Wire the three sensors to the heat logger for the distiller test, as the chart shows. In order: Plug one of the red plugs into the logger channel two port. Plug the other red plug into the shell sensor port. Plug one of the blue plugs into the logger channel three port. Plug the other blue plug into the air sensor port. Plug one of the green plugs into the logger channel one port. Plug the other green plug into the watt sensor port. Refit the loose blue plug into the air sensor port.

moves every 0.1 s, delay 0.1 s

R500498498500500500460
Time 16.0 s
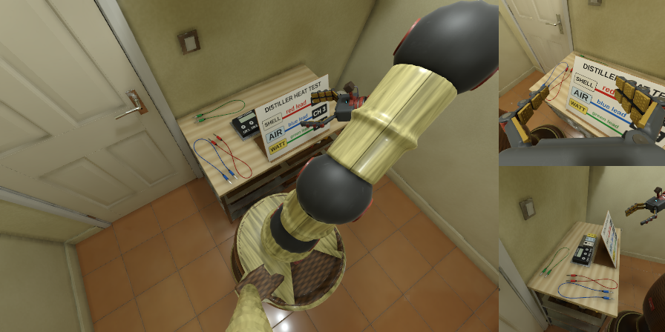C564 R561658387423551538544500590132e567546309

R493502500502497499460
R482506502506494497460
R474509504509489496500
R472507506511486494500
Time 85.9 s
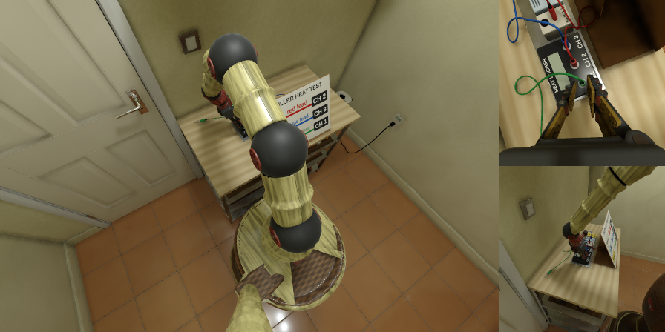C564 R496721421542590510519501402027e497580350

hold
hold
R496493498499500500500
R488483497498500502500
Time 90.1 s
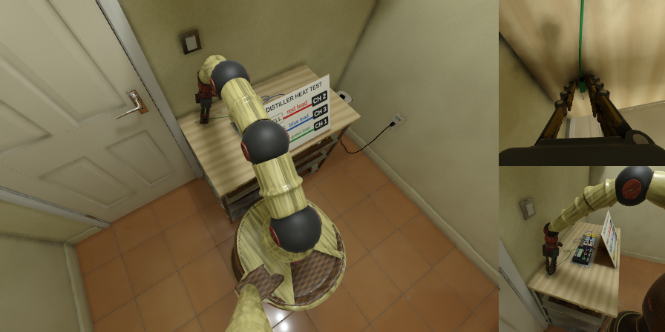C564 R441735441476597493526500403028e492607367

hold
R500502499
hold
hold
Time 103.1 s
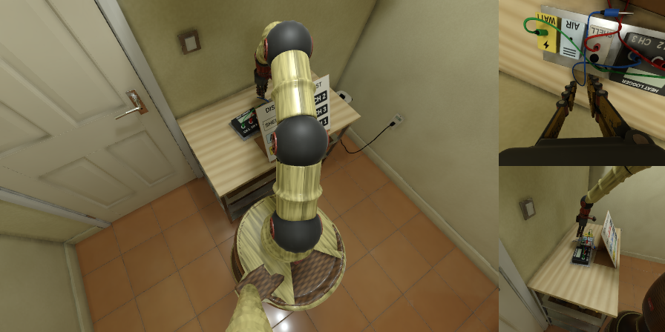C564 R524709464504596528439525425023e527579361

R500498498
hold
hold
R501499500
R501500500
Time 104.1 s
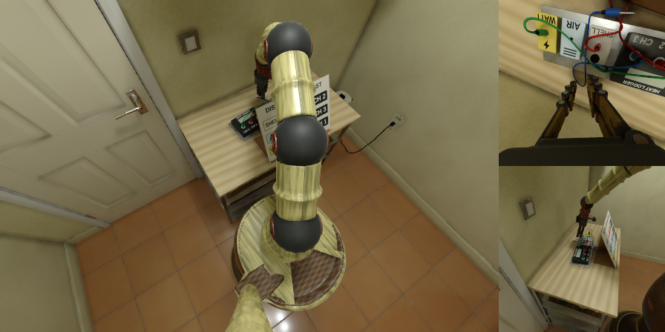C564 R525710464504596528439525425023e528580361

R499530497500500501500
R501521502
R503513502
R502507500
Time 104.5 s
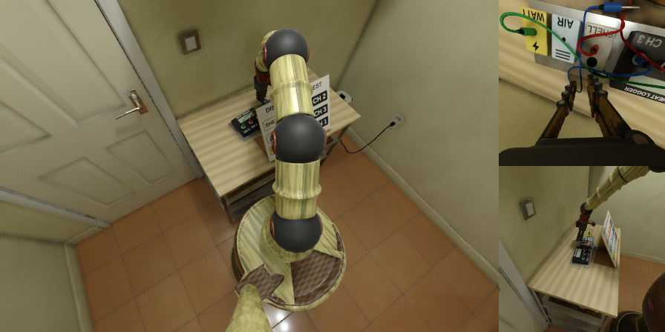C564 R525720464504596528439524425023e528586364

R500502499
hold
hold
R500498499500500500477
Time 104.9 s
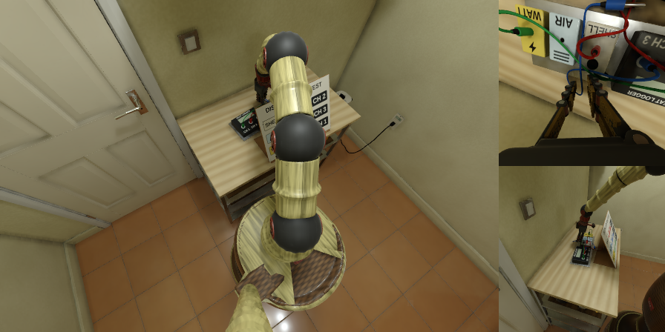C564 R525723465503596528439525425023e528588365

hold
hold
hold
hold
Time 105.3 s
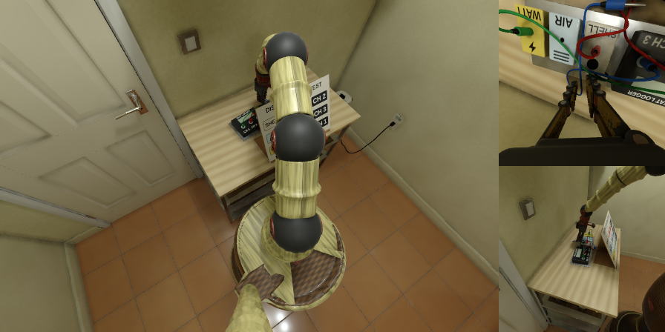C564 R525723465503596528439524425018e528588365

hold
hold
hold
hold
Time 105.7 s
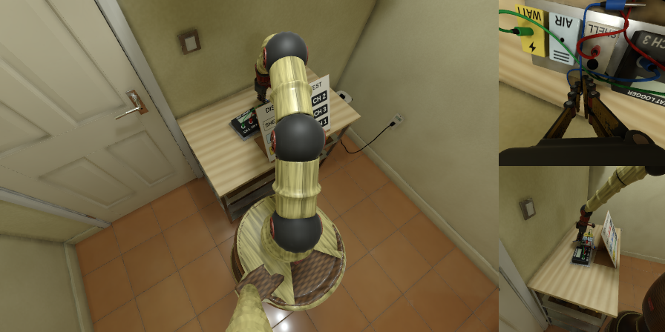C564 R525723465503596528439524425003e528588365

hold
hold
hold
R504486497500500499500
R509475496500501498500
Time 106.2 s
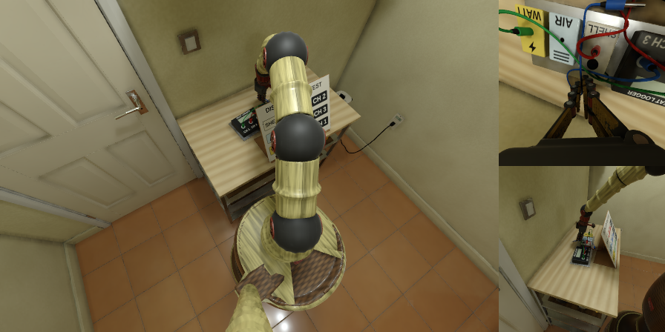C564 R525723465503596528439524425002e528588365

R513465496499501497500
R516465495498502496500
R518466494496503496500
R521468492495504495500
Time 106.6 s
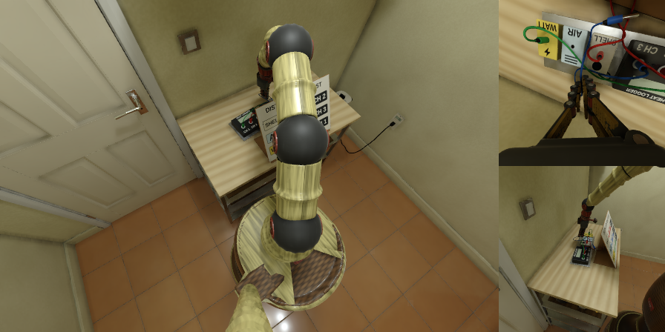C564 R529712464507596527439526425002e529581362

R523471489495504495500
R524473486495505494500
R523474482495505495500
R522474481496504495500
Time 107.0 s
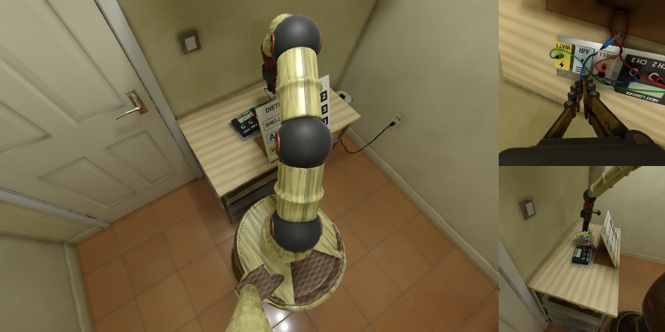C564 R538701460514597520436525427002e531575358

R519472482498504496500
R516469483500504497500
R511464488502503499500
R506462492503502501500
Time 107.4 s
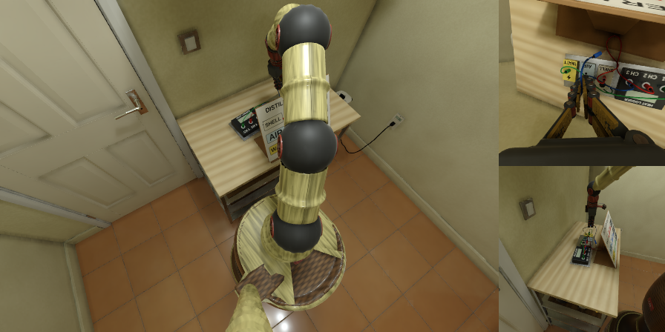C564 R546690453520596517434526430002e533567352

R502462496504502503500
R500463499505501504500
R499467500505501504500
R499473500504501504500
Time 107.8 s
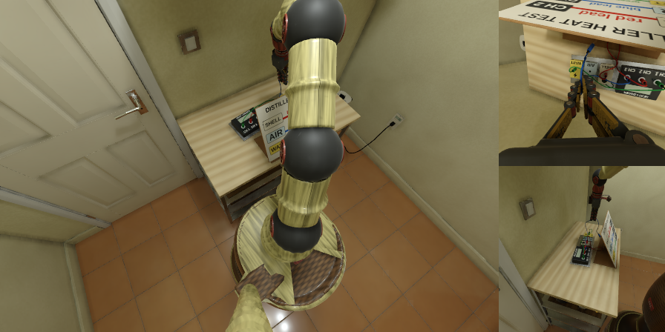C564 R547676452518596522431528433002e534559344

R499484500
R500492500501500501500
hold
hold
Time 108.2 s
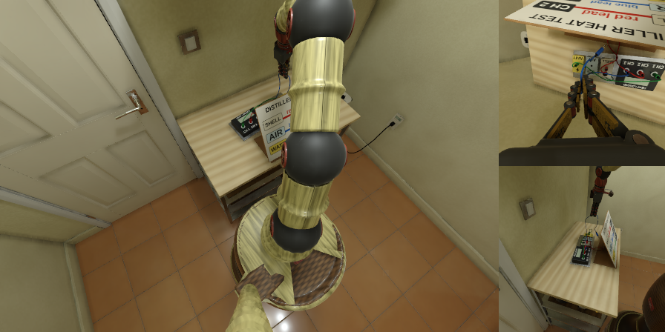C564 R547669452515596525430528435002e535555341

hold
hold
hold
R499498498
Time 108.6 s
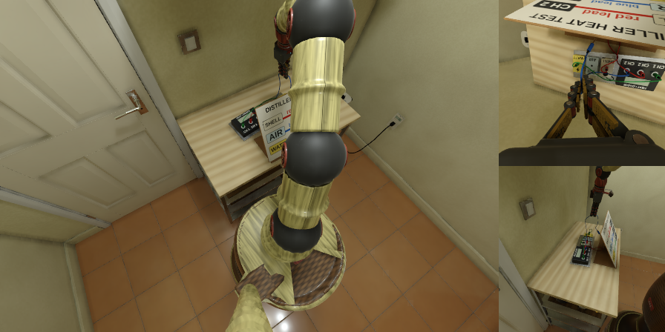C564 R547669452515596525430528435002e535555341

hold
hold
hold
hold
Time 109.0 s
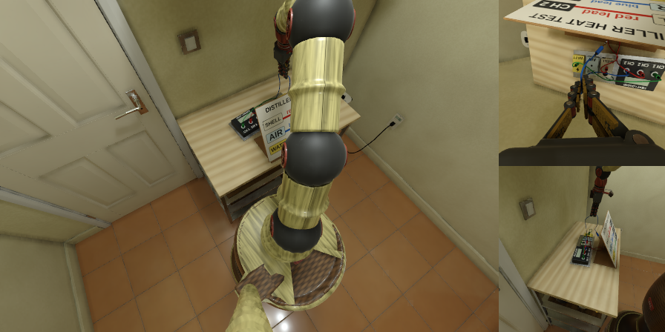C564 R547669452515596525430528435002e535555341

hold
hold
hold
hold
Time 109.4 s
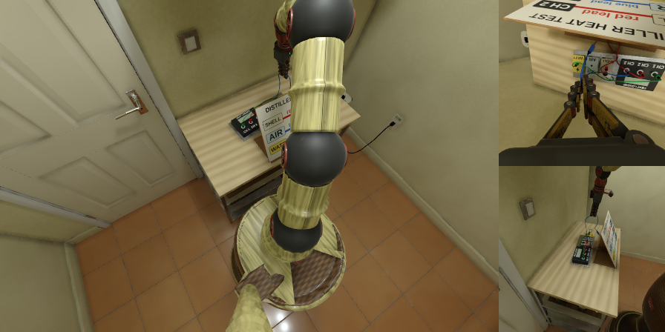C564 R547669452515596525430528435002e535555341

hold
hold
hold
hold
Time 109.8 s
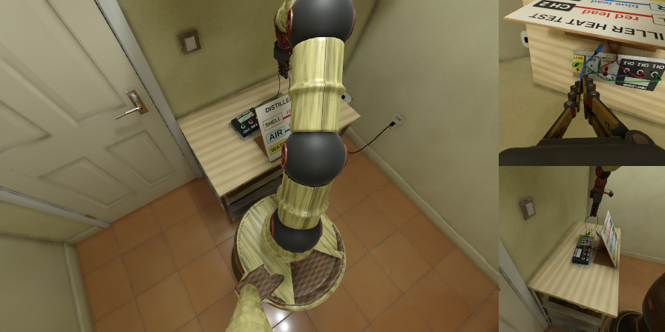C564 R547669452515596525430528435002e535555341

hold
hold
hold
hold
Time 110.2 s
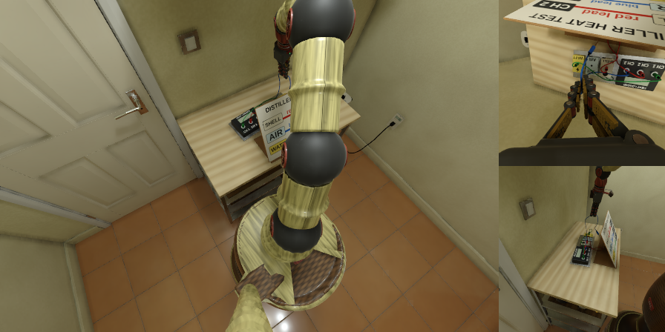C564 R547669452515596525430528435002e535555341

hold
hold
hold
hold
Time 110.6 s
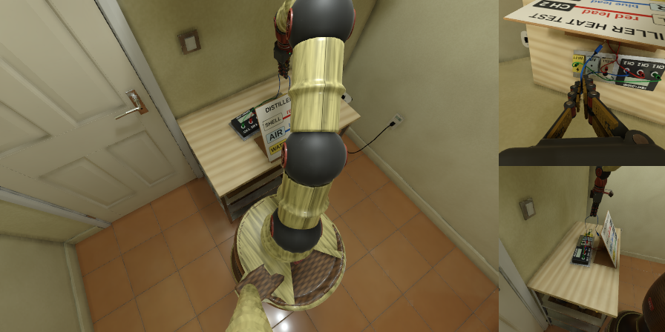C564 R547669452515596525430528435002e535555341

hold
hold
hold
hold
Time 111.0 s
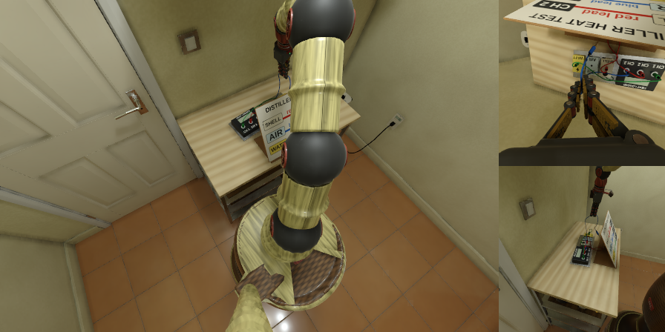C564 R547669452515596525430528435002e535555341

hold
hold
hold
hold
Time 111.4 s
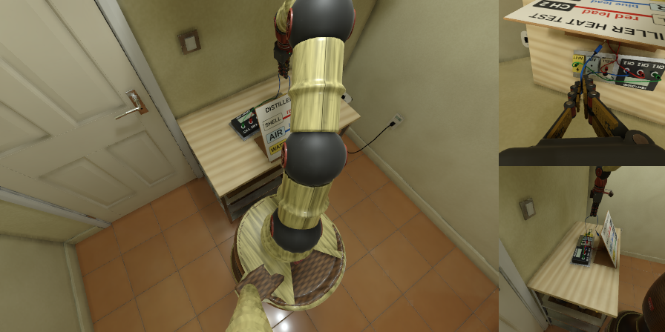C564 R547669452515596525430528435002e535555341

hold
hold
hold
hold
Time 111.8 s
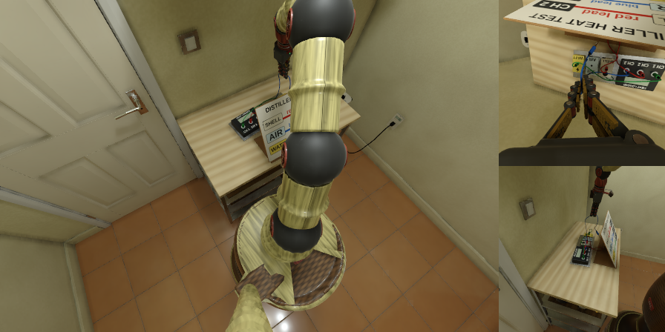C564 R547669452515596525430528435002e535555341

hold
hold
hold
hold
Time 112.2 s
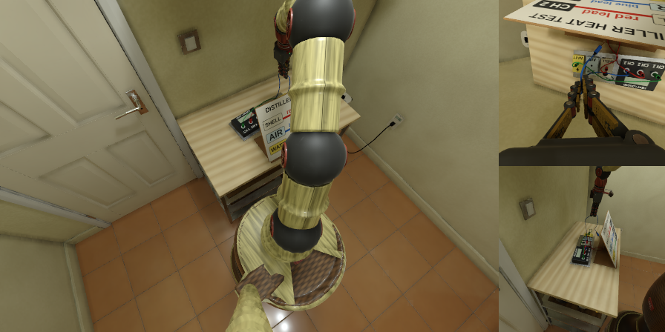C564 R547669452515596525430528435002e535555341

hold
hold
hold
hold
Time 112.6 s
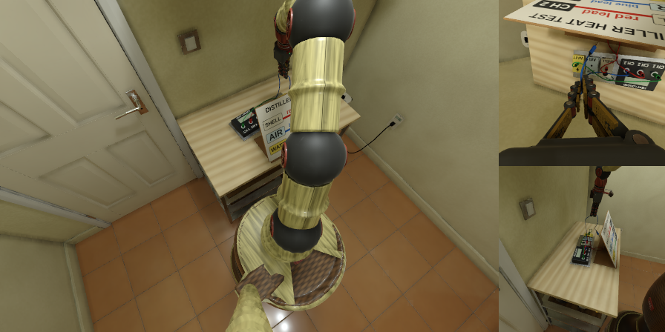C564 R547669452515596525430528435002e535555341

hold
hold
hold
hold
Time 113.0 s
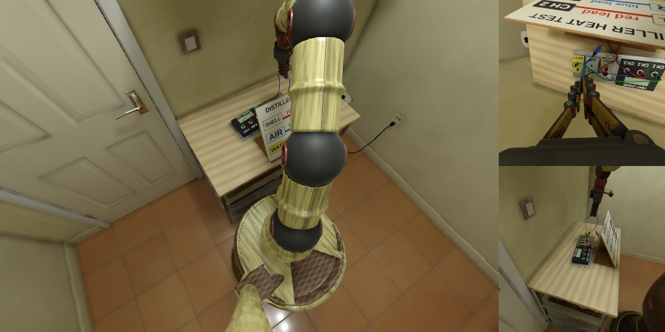C564 R547669452515596525430528435002e535555341

hold
hold
hold
hold
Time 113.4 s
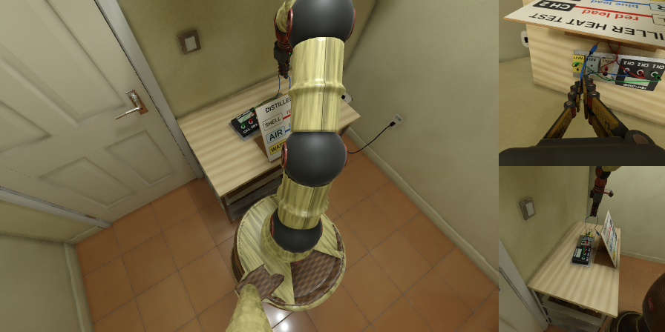C564 R547669452515596525430528435002e535555341

hold
hold
hold
hold
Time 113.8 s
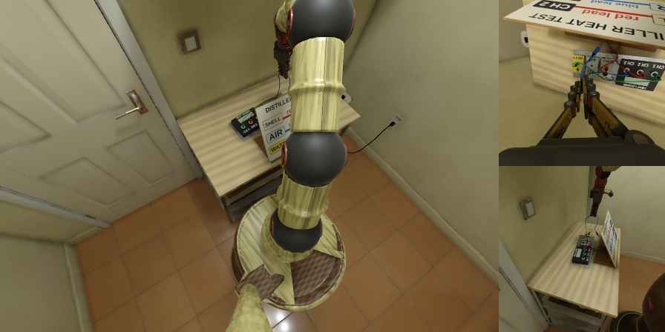C564 R547669452515596525430528435002e535555341

hold
hold
hold
hold
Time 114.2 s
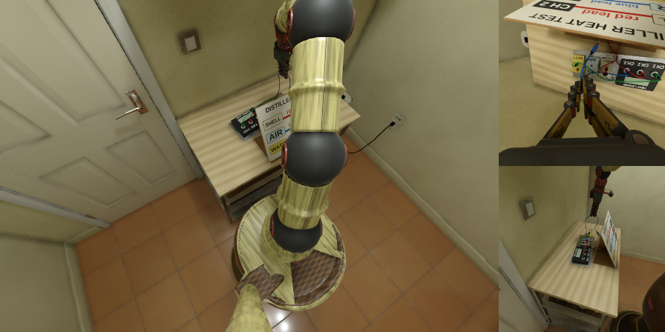C564 R547669452515596525430528435002e535555341

R494496506502502502500
R487494515504505503500
R480492524505507505500
R476493527506509506500
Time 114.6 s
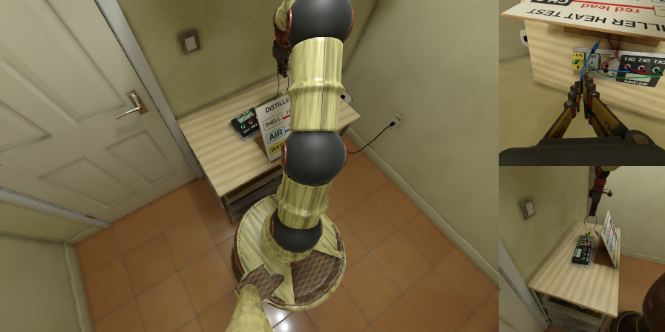C564 R545668455513595527427528438002e534556342

R474493527507511508500
R472495524507512509500
R472496520506514510500
R471498517506516511500
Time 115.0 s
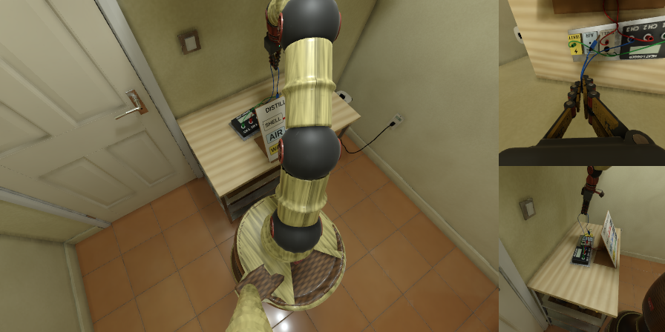C564 R535667466509594533416525451002e532560346

R472501514505517511500
R474502512504517511500
R476503510504517511500
R478504508503517511500
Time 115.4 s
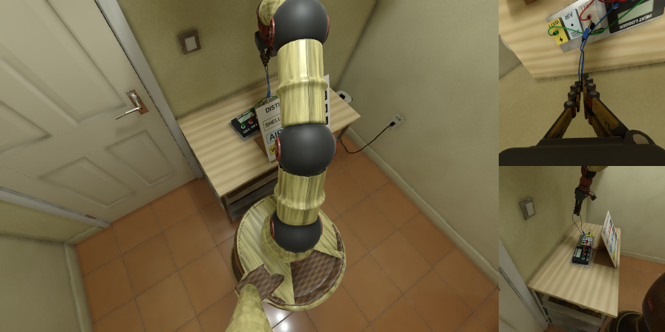C564 R524668473503593538405514473002e528563350

R481506506502517511500
R482506505501517510500
R482508502501517510500
R481511500501518510500
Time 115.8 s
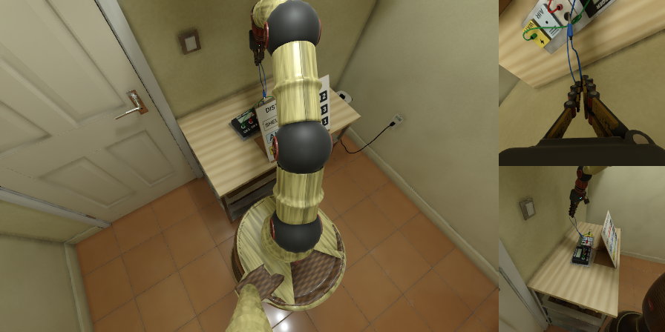C564 R517670476499592540400502494002e526566352

R480514497500518510500
R479517494500518510500
R477521491500517510500
R476525488500517510500
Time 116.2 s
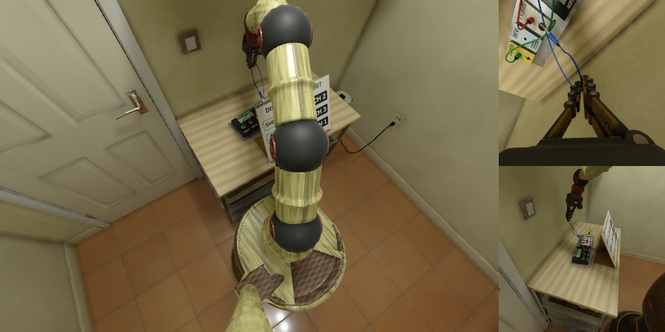C564 R508676477497591540403487522002e523569353

R479529489499516510500
R485532491499514509500
R497534498500511506500
R509533504500507504500
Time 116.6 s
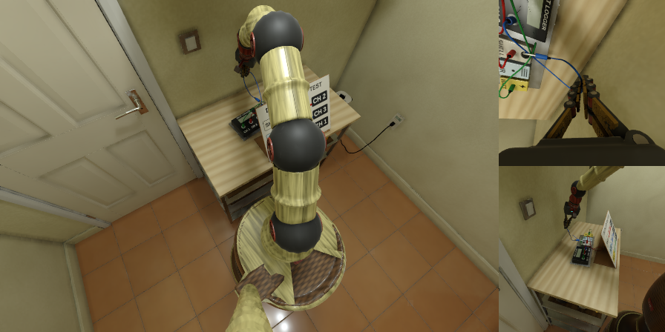C564 R500688473494591541413475543002e520573355

R518530509500504503500
R523528512500502502500
R525524513
R526524513
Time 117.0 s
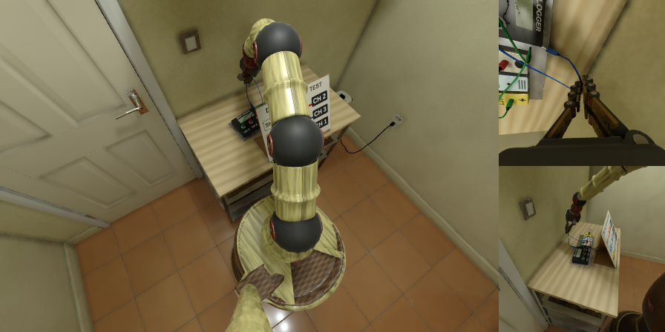C564 R506702477493591541418472549002e522581361

R525524513501500499500
R525525513501501499500
R524526513
R524526513502500499500
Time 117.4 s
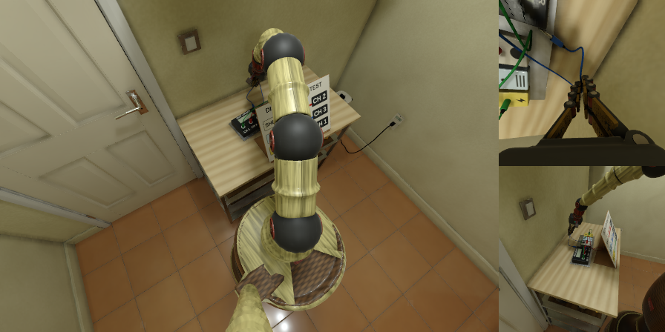C564 R516712483494591541418472550002e527591367

R524526513502500498500
R523526512
R522525511501501499500
R519524509
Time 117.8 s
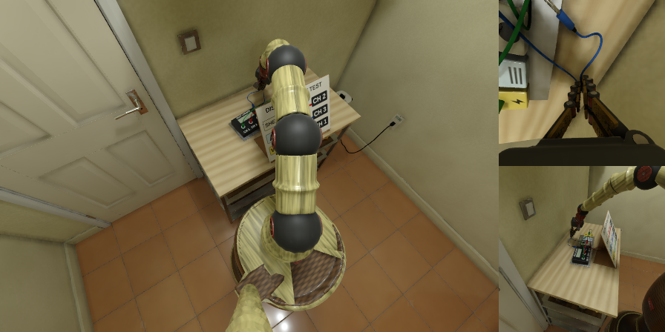C564 R525724488495591542418473550002e531602372

R516520507
R513515505501500499500
R507506503
hold
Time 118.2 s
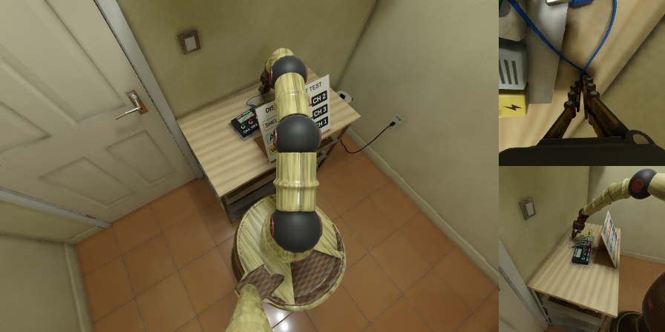C564 R532733492496591542418473550002e534611375

hold
hold
R500499498
hold
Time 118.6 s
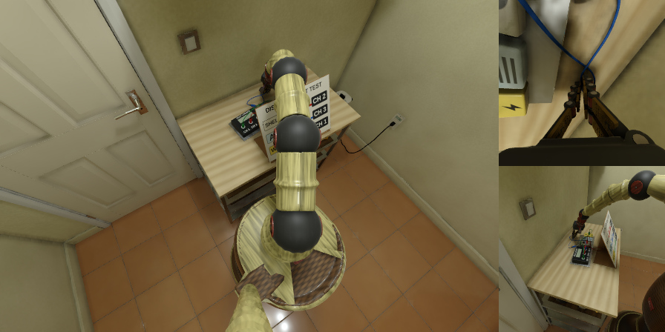C564 R533734492497590543418473550002e535612375

hold
R500498499
hold
hold
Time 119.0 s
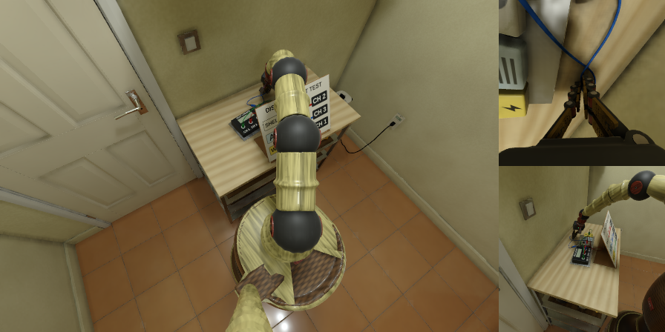C564 R533734492496590542418473550002e535612375

R500498499501500500525
hold
hold
hold
